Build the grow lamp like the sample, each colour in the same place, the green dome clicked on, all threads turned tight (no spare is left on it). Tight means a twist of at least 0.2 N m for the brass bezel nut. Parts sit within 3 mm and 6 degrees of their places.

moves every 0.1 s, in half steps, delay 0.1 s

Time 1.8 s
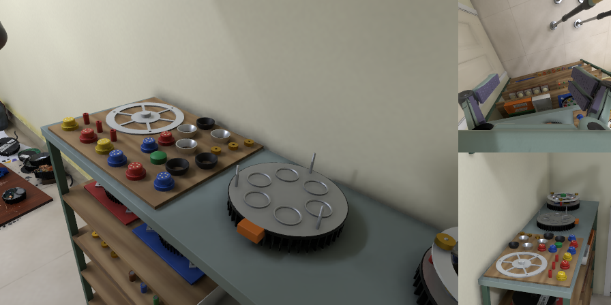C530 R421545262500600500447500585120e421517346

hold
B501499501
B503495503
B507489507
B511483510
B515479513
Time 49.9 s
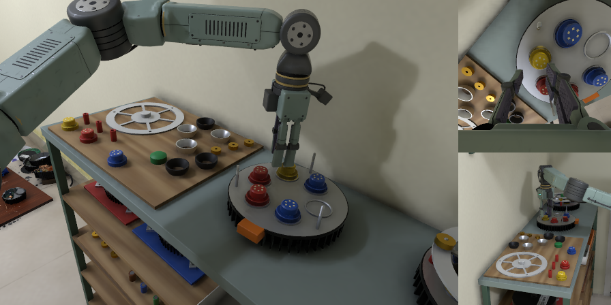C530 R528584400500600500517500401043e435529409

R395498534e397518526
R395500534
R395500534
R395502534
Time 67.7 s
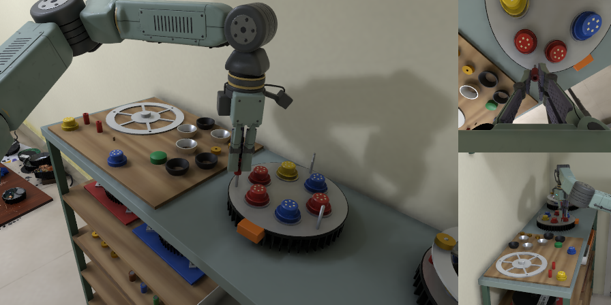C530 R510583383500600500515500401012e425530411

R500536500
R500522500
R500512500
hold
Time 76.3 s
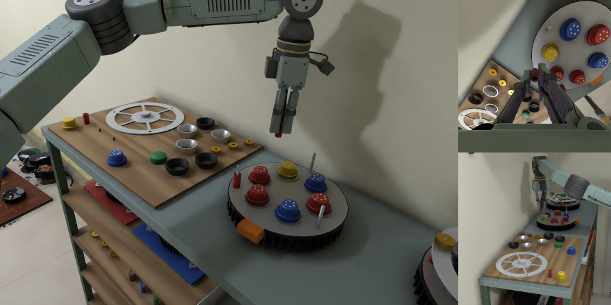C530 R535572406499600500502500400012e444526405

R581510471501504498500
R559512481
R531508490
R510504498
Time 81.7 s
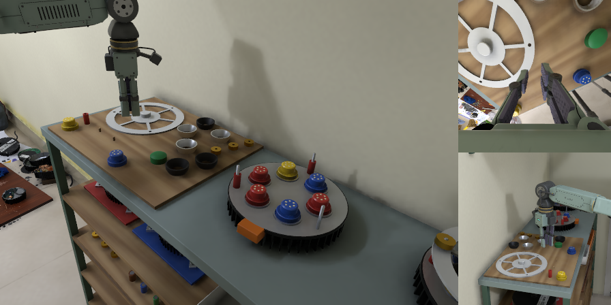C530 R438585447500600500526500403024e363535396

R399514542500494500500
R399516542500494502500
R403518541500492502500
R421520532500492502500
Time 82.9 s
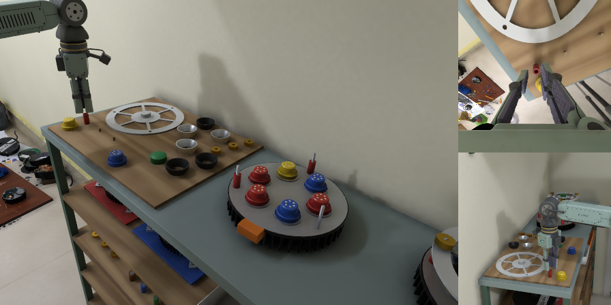C530 R403594461500600500535500406024e350543388

R500526498
R500514498
hold
hold
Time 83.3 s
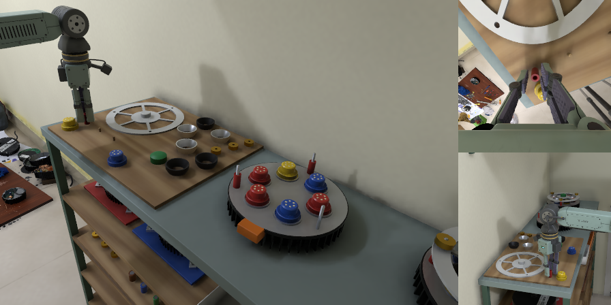C530 R403599460500600500535500406024e350544388

R500500500500500500486
hold
hold
hold
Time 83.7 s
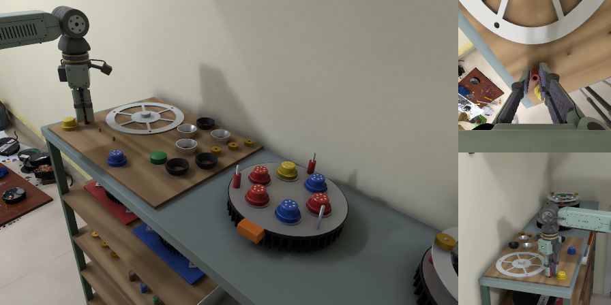C530 R403599460500600500535500406014e350544388

hold
hold
R500472502
R504446499500500500497
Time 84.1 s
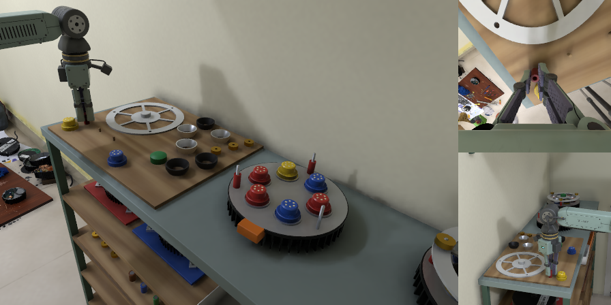C530 R403598460500600500535500406012e350544388

R521434484
R540442469
R563452453
R578462441
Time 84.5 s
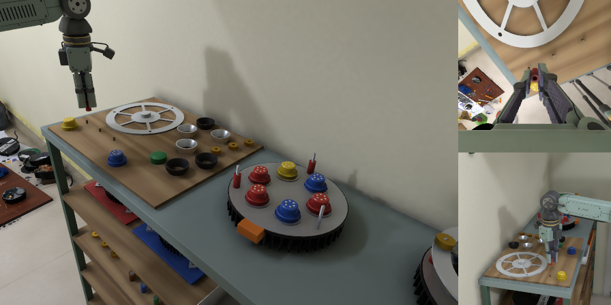C530 R409585456500600500535501406012e351538387

R587470435
R587478435
R587482435
R588484433
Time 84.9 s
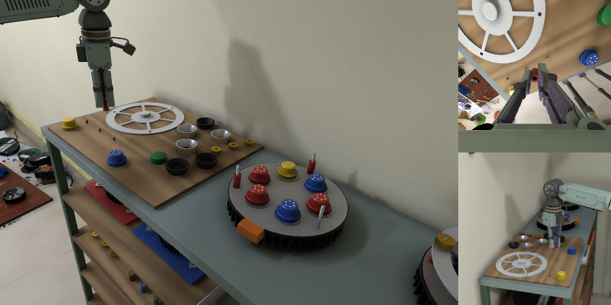C530 R427579443499600501535501406012e355532388

R587486435
R589488435
R587488435
R590488432e550498535
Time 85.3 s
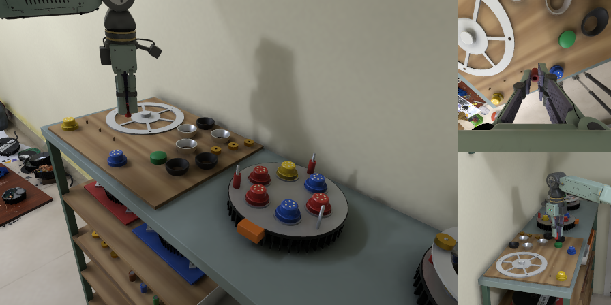C530 R446577429499600500535501406012e362527392

R587490435e554512542
R589492435e561502538
R587492435
R588492433e574494531
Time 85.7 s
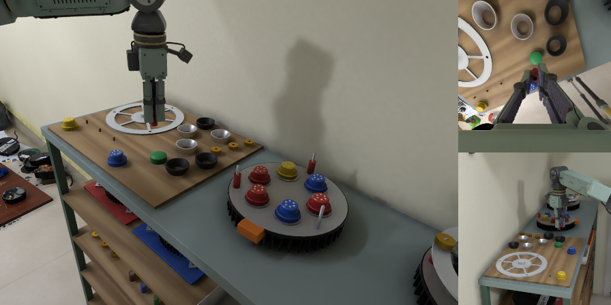C530 R464574415499600500535501406012e375526400

R590494432e583508537
R587496435e583502529
R587496435e587490519
R590494432500500498500e598506523
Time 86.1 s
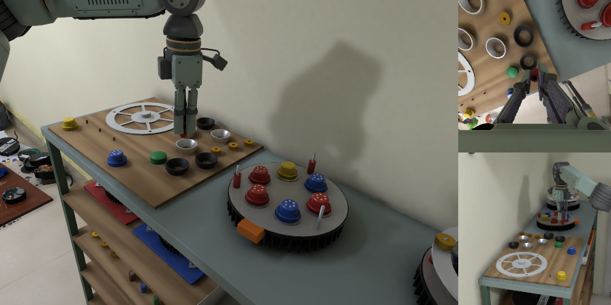C530 R483573401499600500535500406012e392525406

R591496434e601510518
R589498435e600498506
R586498433e600490496
R588496433e607512498
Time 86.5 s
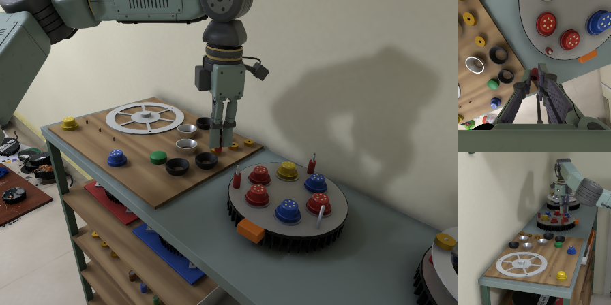C530 R502572387499600500535500406012e413525409

R591500434e609516491
R589502435e602506481
R588500433
R588500433
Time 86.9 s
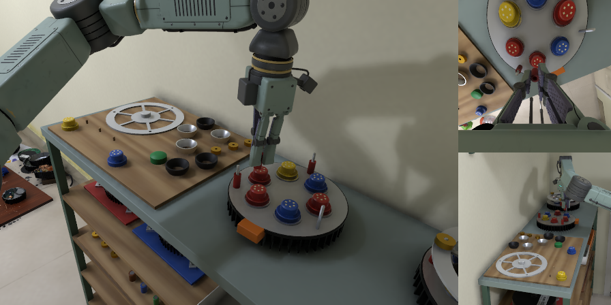C530 R521572372499600500535500406012e436526407

R590504432
R587506435
R571508447
R552512462
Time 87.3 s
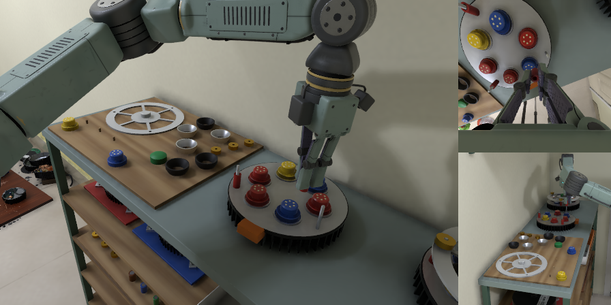C530 R539573358499600500535500406012e457525398

R528508481
hold
hold
R499500502
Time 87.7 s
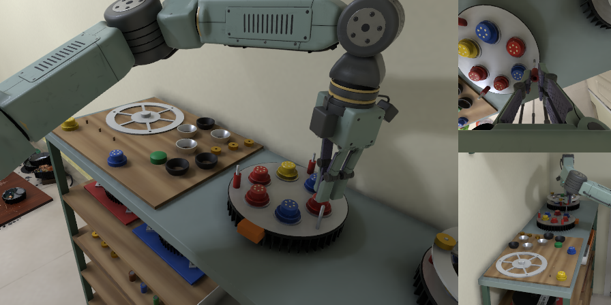C530 R544574355500600500535500406012e464526393

hold
hold
R505506503
R510512506
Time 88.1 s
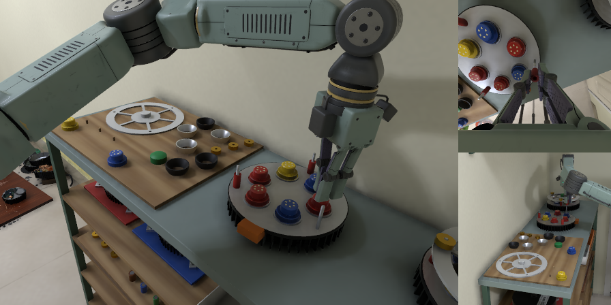C530 R544575355500600500535500406012e464526394

R507516504
R502516501
R500520500
R500528502
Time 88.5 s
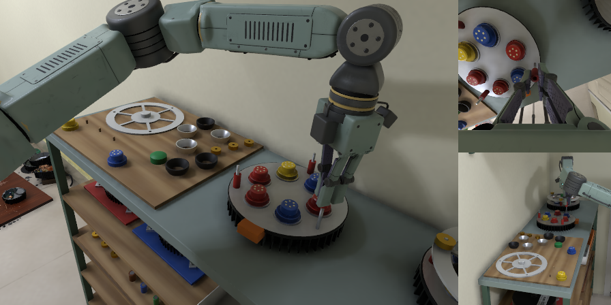C530 R546578355500600500535500406012e465528394

R500540502
R500546500
R500542500
R500532500
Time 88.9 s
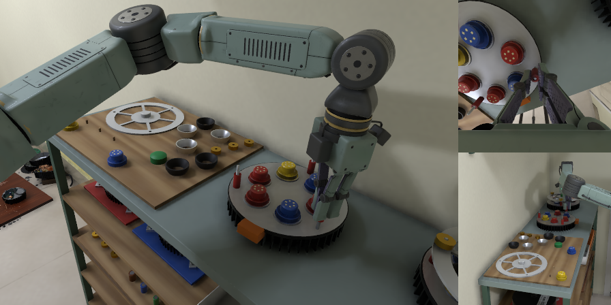C530 R546586356500600500535500406012e465531395

R500522500
R500512500
hold
hold
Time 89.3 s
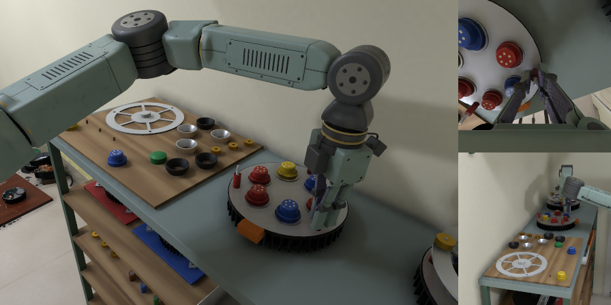C530 R546590356500600500535500406012e465533396

hold
R500500500500500500511
hold
hold
hold
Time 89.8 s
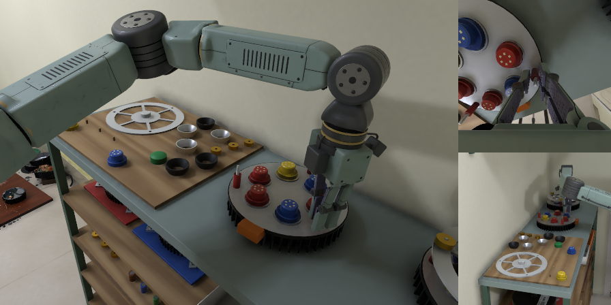C530 R546590356500600500535500406020e465533396

hold
hold
R500474500
R499450502500500500540
R494440508500500500540
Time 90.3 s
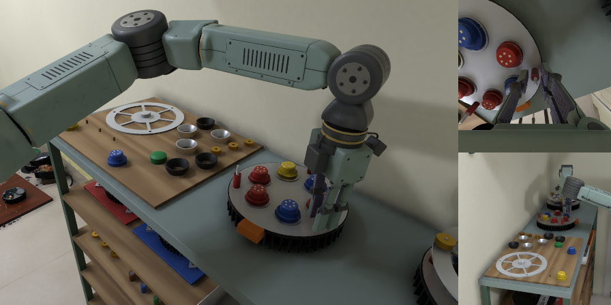C530 R546589356500600500535500406023e465532396

R485450516500500500540
R465464540500502500536
R445478561500504500500
R434488576
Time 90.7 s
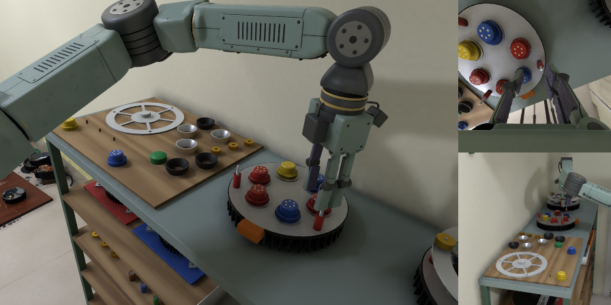C530 R540577362500600500534500406049e456527399

R433494577500504502500
R433498577500504502500
R431502577e420514534
R433504577500504500500
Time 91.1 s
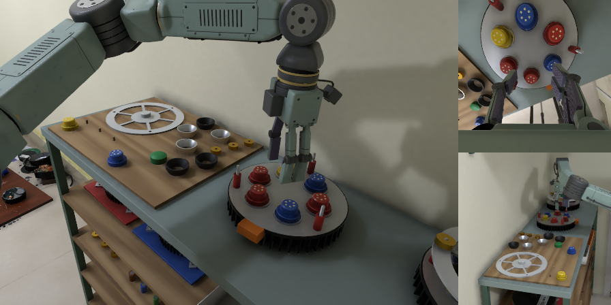C530 R526576378500600500532500405065e439528407

R433508579
R433510579500504502500
R431514579
R434518576500502502500
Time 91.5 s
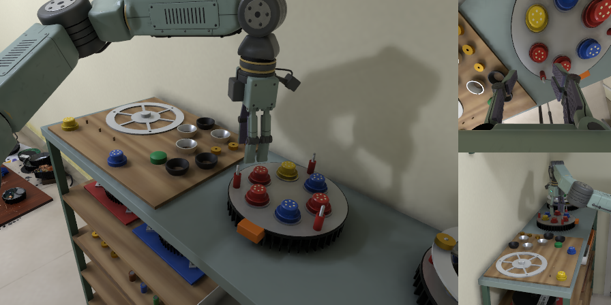C530 R513578392500600500529500404065e426531411

R436522574500504500500
R437534569
R440542566500504500500
R456548548
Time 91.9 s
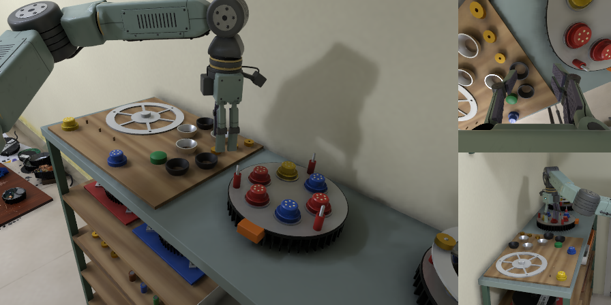C530 R499582408501600500527500404065e410536413

R476544529500502502500
R490528511500502502500
R499510502
hold
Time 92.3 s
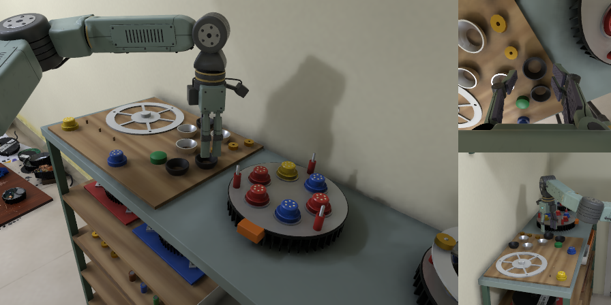C530 R493591415500600500525500403065e403541414

hold
R500514500
R498530499
R498538499
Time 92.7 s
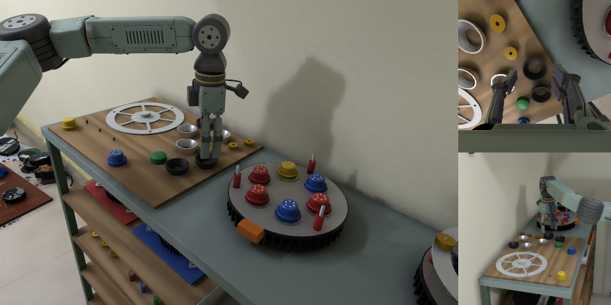C530 R493592415500600500525500403065e403541414

R498538500
R500530500
R500518500
R500508500
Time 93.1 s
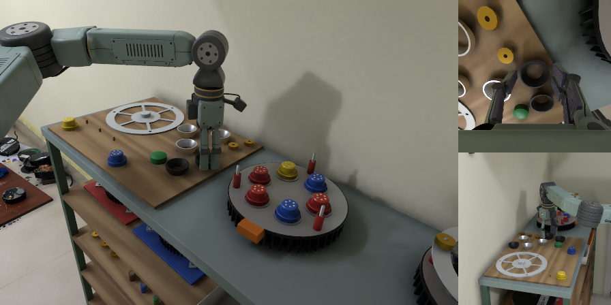C530 R493600415500600500525500403065e403545415

hold
hold
R500500500500500500485
hold
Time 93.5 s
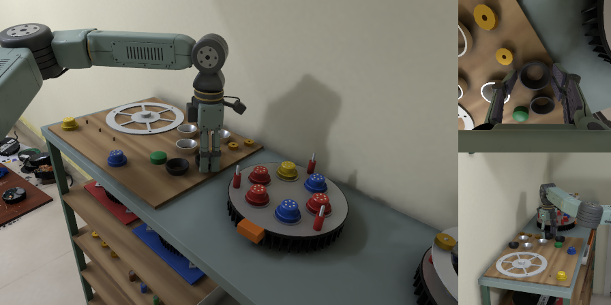C530 R493601415500600500525500403065e403545415

hold
hold
hold
hold
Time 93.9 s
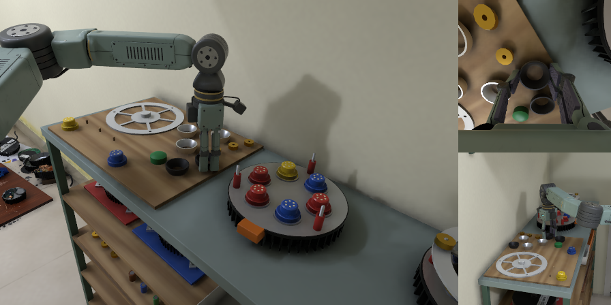C530 R493601415500600500525500403053e403545415

R500500500500500500495
hold
hold
hold
hold
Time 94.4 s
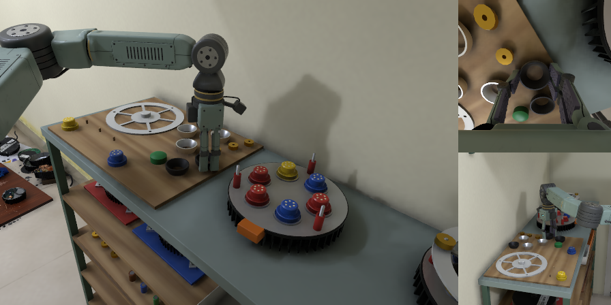C530 R493601415500600500525500403052e403545415

R502468500
R507436496
R528418487
R552418479
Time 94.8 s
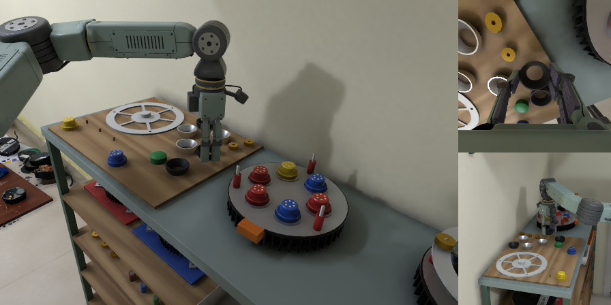C530 R494592414500600500525500403052e403542414

R577428468
R592444463
R599462459e602484487
R603474458
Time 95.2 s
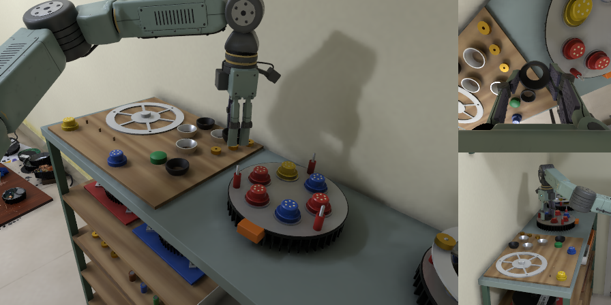C530 R510578408499600500525500403052e419534413

R607484457
R601494458
R586506464
R562516476
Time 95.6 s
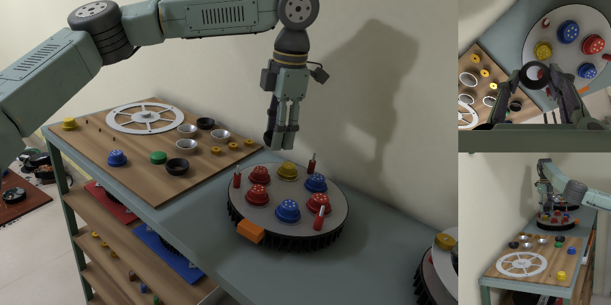C530 R534576398499600500525500403052e446532406

R534512487
R512506497
hold
hold
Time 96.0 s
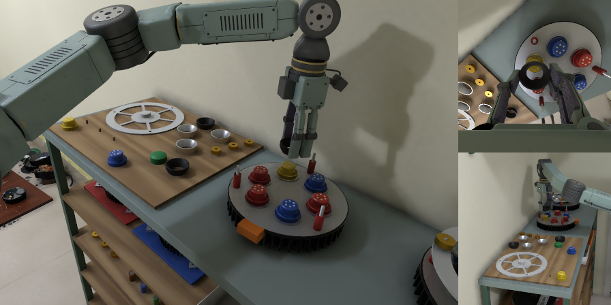C530 R538577396500600500525500403052e450533405

hold
R498516500
R498530500
R498538500
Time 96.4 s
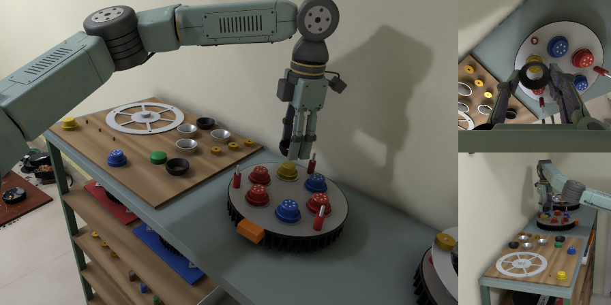C530 R538579396500600500525500403052e450533405

R500536500
R500532500
R500530502
R500524502
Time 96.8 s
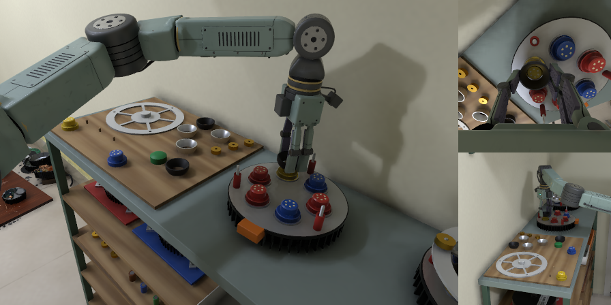C530 R538587396500600500525500403052e449537406

R500516500
hold
R500502500
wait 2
R500502500500500500511
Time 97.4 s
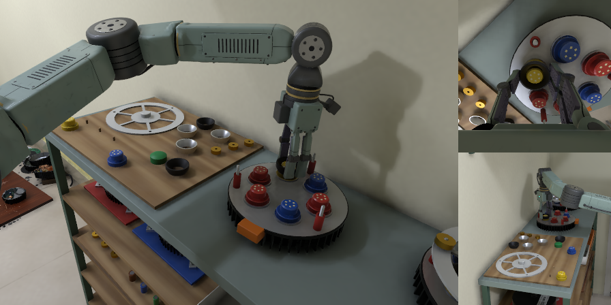C530 R538590396500600500525500403052e449538407

hold
hold
hold
hold
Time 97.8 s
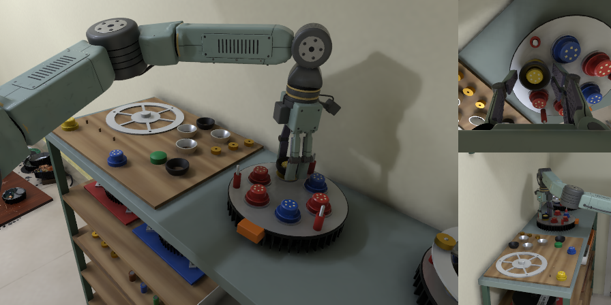C530 R538590396500600500525500403064e449539407

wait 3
R500474500
R498448500
R488442501
R470458503
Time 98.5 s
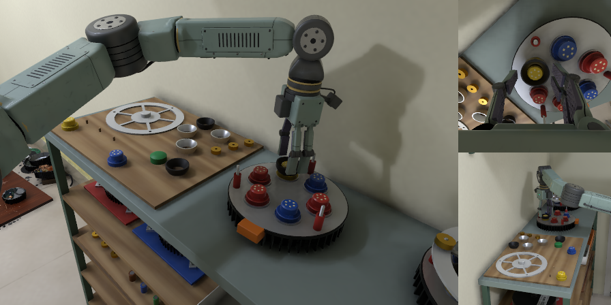C530 R538583396500600500525500403064e448535406

R441478511
R413494515
R399506517500500500500
R399512517
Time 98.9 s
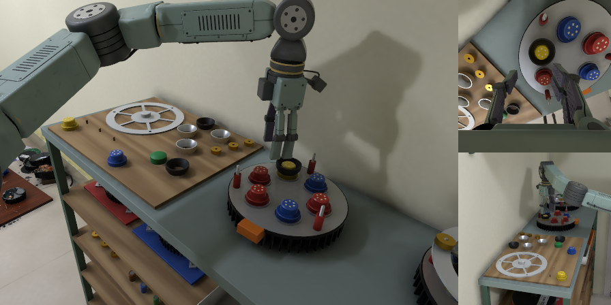C530 R526579398500600500525500403064e438533409

R397516517
R397518517
R397522517e399522509
R397524517
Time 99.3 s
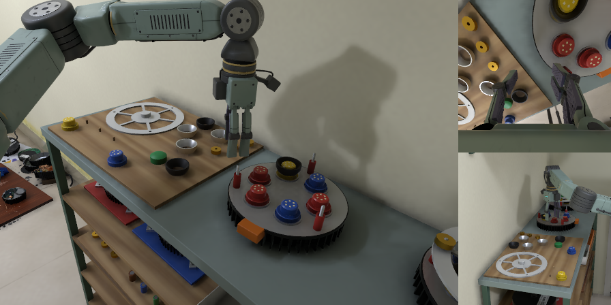C530 R505582402501600501525500403064e416534413

R397528517
R403528516
R425530513
R445530510
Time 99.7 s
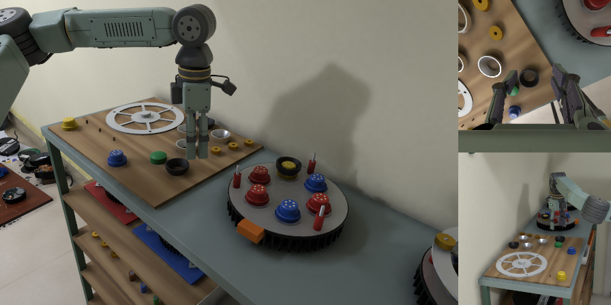C530 R484587405501600500525500403064e394539412

R472520505
hold
hold
hold
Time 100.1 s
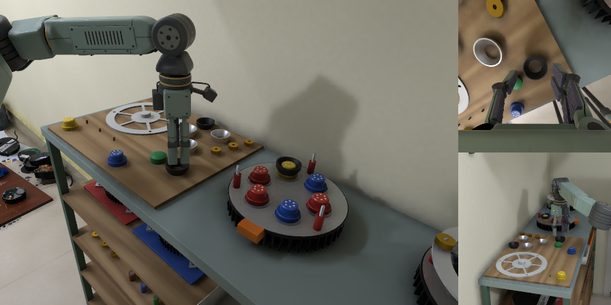C530 R476591406500600500525500403064e387542411

R500514498
R500530498
R500540498
R500538500
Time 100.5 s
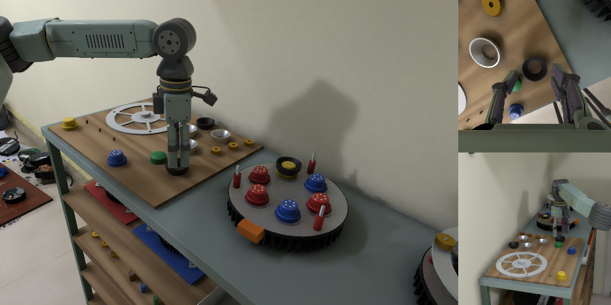C530 R476594406500600500525500403064e387543411

R500528500
R500518500
hold
hold
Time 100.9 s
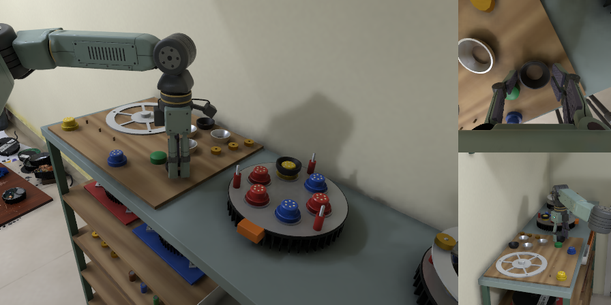C530 R476600406500600500525500403064e387546412

hold
R500500500500500500486
hold
hold
hold
